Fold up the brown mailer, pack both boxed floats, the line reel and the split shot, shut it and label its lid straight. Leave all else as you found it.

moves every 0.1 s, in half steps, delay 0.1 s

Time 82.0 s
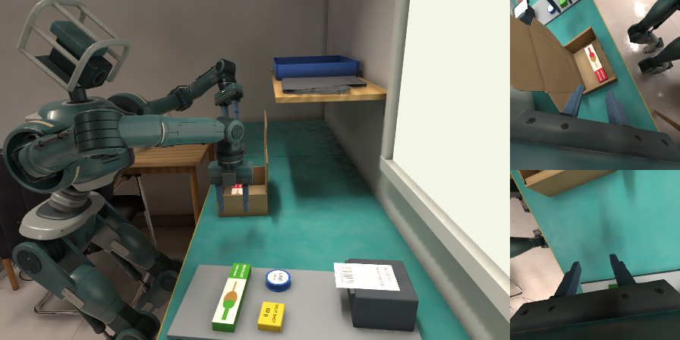C522 R482614462501600501600499493053e426545412 L475579570510582443427545552040e415569640

R503512395500504500500
R503512395500506500500e462512457
R505514397500506500500e468510466
R505512397500504500500
R504514393500504500500
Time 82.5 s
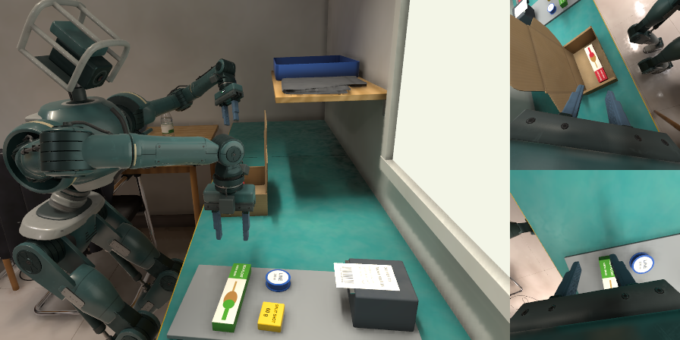C522 R484617433500600501599500488053e417550400 L475579570510582443427545552040e415569640

R503516397500504500500
R504518401498504500500
R504526430498504500500
R503532465
R501522487
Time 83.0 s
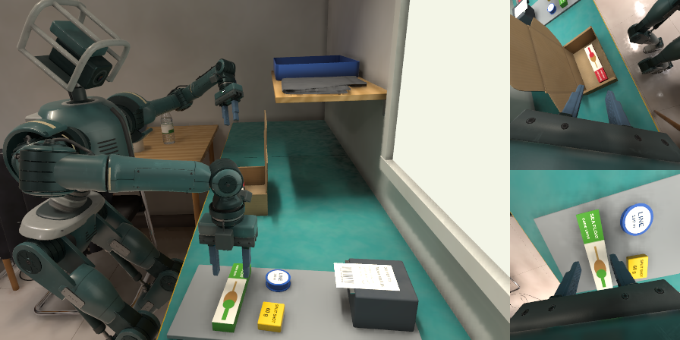C522 R485623407500600501599500484053e411555394 L475579570510582443427545552040e415569640

hold
hold
R500500500
R500502500
R500518500
R502534500
